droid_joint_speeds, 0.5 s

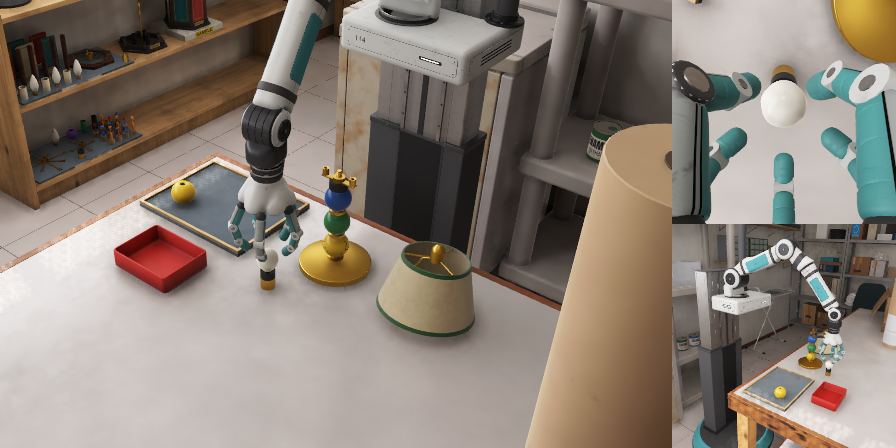R joints -9 55 86 0 38 -55, 652 92 107, 0 0 -100, 44 90 0, 64, tips 0 -40 147, 38 -12 146, 23 32 147, -24 32 147, -38 -12 147. Torso joints 897. Base. Camera 1581 910 1005, -67 -48 -57, -60 80 4

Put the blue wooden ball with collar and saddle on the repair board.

[-0.04, -0.34, 0.22, -0.02, 0.12, 0.64, 0.47, 0.000, -0.012, 0.000, 0.011, -0.002, 0.000, 0.006, 0.010, 0.000, -0.006, 0.010, 0.000, -0.011, -0.003, 0.000, 0.000, 0.000, 0.000, 0.000]
